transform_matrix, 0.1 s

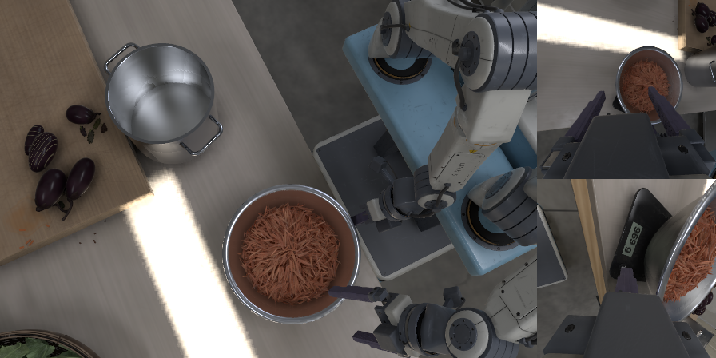R 522 72 47, 51 -7 -86, 85 -12 52, 0. L 626 214 229, 41 -30 -86, 8 -93 36, 80. Camera 749 120 1044, -12 -20 -97, -90 44 2
right matrix: 0.142 0.847 0.512 0.522 0.990 -0.122 -0.072 0.072 0.001 0.517 -0.856 0.047; gripper: 0.000
left matrix: 0.906 0.080 0.415 0.626 0.218 -0.930 -0.295 0.214 0.362 0.358 -0.861 0.229; gripper: 0.080

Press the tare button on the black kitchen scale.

right matrix: 0.141 0.846 0.514 0.522 0.990 -0.122 -0.071 0.071 0.002 0.518 -0.855 0.047
left matrix: 0.906 0.080 0.415 0.626 0.218 -0.930 -0.296 0.214 0.362 0.358 -0.861 0.229
